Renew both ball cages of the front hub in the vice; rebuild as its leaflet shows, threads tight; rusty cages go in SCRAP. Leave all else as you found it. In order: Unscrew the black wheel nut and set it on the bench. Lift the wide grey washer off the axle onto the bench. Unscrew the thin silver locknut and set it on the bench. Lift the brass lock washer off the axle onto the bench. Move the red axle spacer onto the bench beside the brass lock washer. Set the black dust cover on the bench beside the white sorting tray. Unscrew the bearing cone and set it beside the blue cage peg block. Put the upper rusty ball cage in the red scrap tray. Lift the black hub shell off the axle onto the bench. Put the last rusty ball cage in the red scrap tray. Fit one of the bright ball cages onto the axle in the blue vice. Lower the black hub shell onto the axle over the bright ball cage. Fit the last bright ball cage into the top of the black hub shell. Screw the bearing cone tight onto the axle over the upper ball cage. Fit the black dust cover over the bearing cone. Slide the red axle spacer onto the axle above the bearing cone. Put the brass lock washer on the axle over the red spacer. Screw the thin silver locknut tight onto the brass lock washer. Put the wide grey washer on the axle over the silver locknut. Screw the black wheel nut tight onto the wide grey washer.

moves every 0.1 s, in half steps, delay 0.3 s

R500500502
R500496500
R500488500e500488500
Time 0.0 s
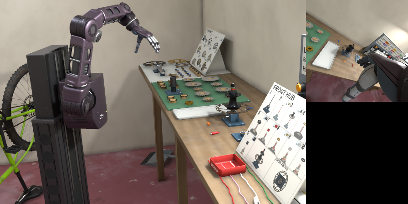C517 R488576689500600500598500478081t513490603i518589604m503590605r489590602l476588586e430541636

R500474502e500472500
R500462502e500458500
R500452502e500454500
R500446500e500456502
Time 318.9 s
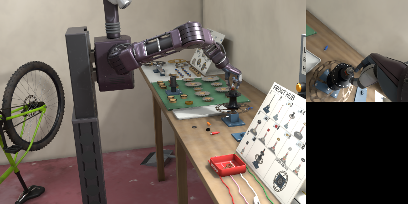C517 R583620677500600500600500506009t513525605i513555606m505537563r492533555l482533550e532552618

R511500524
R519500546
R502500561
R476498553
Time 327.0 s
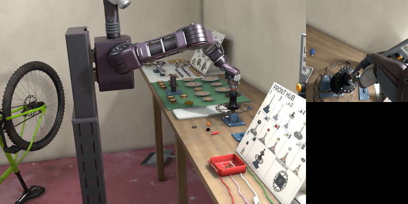C517 R583621682501600500594499465003t508528604i515551605m505538553r492535547l482535543e536555629

Rt512531484
R494500496500512500500e499488515
R494500496501530502500e498476537
R495500498499544503500e497468556
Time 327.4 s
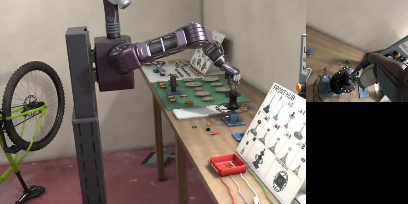C517 R583621682501600500593499464004t510528604i514551605m505538553r492536547l482535543e536554631

R496500499499550503500e495470565
R496498499498542501500e495478553
hold
hold
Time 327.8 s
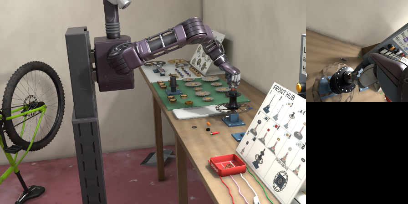C517 R583621682500600500583500445004t513527604i514551605m505538553r492536547l482535543e536550637

hold
Rt505517494i501485494
Rt500501500i500499500
Rt500498500i500502500
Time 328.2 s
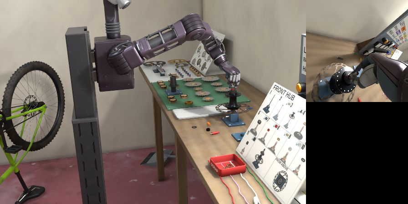C517 R583621682501600500575499434004t512527604i514551605m505538553r492536547l482535543e535547643

Rt500496500i501504500
Rt500493499i501507500m500500502r500500501l500500501
Ri499506500m500499505r500498503l500499503
R497500503t500497500i499503500m500500505r500499505l500499502
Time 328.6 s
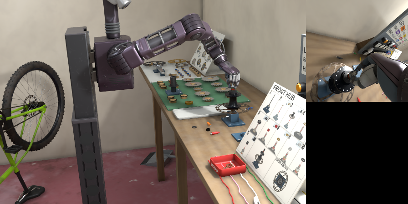C517 R583621681500600500575499434007t512525605i514552605m505538553r492536547l482535543e535547643

Rm500500505r500499503l501498504
R499498503500476500500m500500505r500500502l500500503e494486489
R500498506500434500500m500499503r500500502
R499498504501400502500t501501500m500499503l500500501e493510409
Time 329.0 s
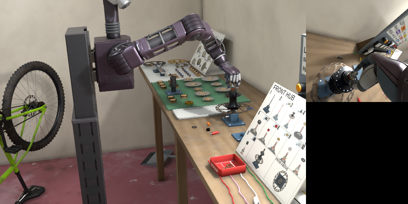C517 R583621682500600500575500434016t512519604i513558605m505537557r492534551l481534545e535547644

R497498503501388502500r500500502l500500501e495544379
R499498498502388499500r500500502
R500498500502384499500
R497498503502390499500l501500501
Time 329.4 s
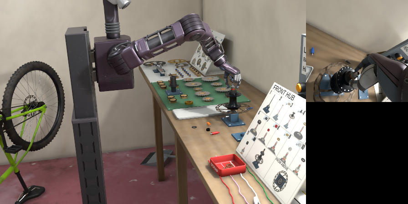C517 R583621682499600499597501477015t512520604i513558605m505536562r492534553l482534548e534546635

R497498503502404499500r500500501l501499501
R499498503502416499500
R501498502502418499500
R501500502502418499500
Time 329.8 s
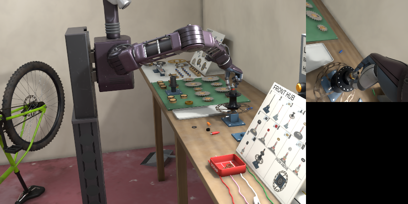C517 R583621682499600499585501552014t513520604i513558605m505536562r492534555l482534549e532554616

R500500500500414500500
R498500501500404500500
R497500503502398499500t500505500i500496500
R496500506502430499500
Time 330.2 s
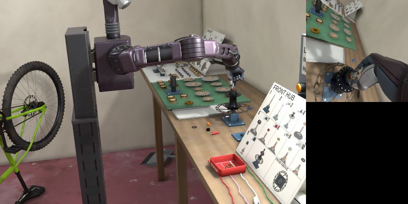C517 R583621682500600499542501591014t513520604i513558605m505536562r492534555l482533550e532563612

hold
Rt500504500i500496500
Rt500504500i500496500
R498498501500500500500t500504500i500496500
